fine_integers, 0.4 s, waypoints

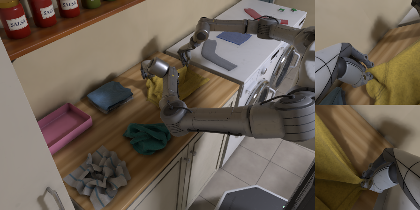R 714 -349 38, -16 0 -99, 99 0 -16, 0, tips 17 42 135, 26 54 136, 8 55 137, -11 51 131. L 804 -97 68, 23 -16 -96, -79 55 -28, 0, tips 18 -49 132, 33 -60 135, 6 -62 136, -11 -53 131. Base. Camera 128 864 915, 41 -63 -67, -84 -54 0
71404,-34869,3778,-21321,-21414,1789,0,1705,4213,13522,2622,5377,13564,776,5478,13693,-1124,5132,13126,80395,-9669,6796,-13776,26443,-3733,0,1847,-4919,13242,3288,-5958,13545,636,-6219,13642,-1128,-5325,13143,0,0,0

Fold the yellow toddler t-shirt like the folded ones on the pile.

71394,-34723,4509,-22002,-21803,905,0,2279,8375,11264,1777,3014,12375,505,3951,12801,-1125,5124,13125,78677,-9226,7671,-13900,25862,-4554,0,2245,-8095,11422,2091,-3953,12574,569,-4724,12929,-1129,-5318,13143,0,2,3
